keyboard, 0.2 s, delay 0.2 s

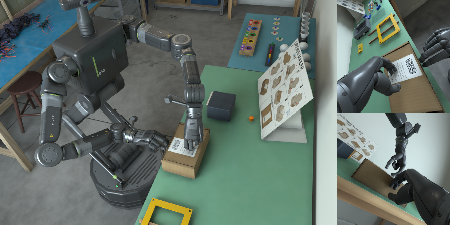R -102 986 780, 74 62 -28, 57 -79 -23, 14, tips 15 32 125, 24 61 126, 6 61 126, -10 40 66, -21 39 60. L 11 932 759, 4 98 21, 16 -21 96, 38, tips 15 -21 124, 24 -75 125, 6 -73 125, -10 -40 67, -22 -39 60. Base. Camera 1825, -6 70 71, 100 9 0

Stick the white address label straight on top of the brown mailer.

L> a20 w8 z2 index 0 1 0
